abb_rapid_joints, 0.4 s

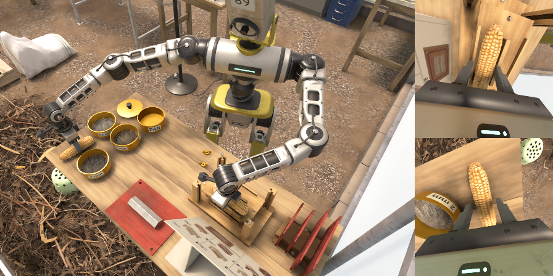R joints 52 71 -65 41 -89 74 -3, 367 -664 44, 0 0 -100, -50 -87 0, 54. L joints 83 9 -93 65 -88 94 -59, 481 40 119, -19 9 -98, -89 41 21, 48. Torso joints 441. Base. Camera 916 61 1012, -60 -14 -79, -25 97 1
T_ROB_R: MoveAbsJ [51.8,71.0,-64.5,41.2,-89.4,74.0,-2.8], vmax, fine, tool0;
T_ROB_R: g_MoveTo 54.4;
T_ROB_L: MoveAbsJ [83.0,8.9,-92.9,64.7,-88.4,93.7,-58.8], vmax, fine, tool0;
T_ROB_L: g_MoveTo 48.3;
Set_torso [441.5];
Set_base [0.0,0.0,0.0];

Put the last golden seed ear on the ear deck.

T_ROB_R: MoveAbsJ [51.0,70.2,-64.6,40.0,-89.0,72.8,-3.3], vmax, fine, tool0;
Set_base [0.0,0.1,0.0];
